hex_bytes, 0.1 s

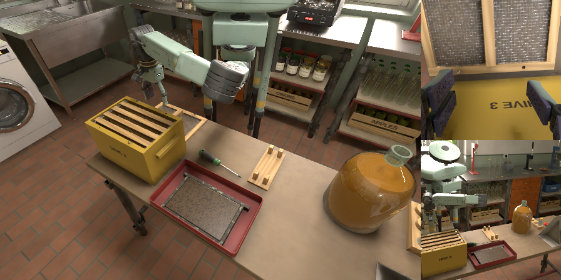R -230 511 765, 1 100 0, 81 0 -58, 80. Base. Camera 686, -1 71 71, 100 1 0

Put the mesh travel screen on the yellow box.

7F87FF8B97F38117D355D800800800
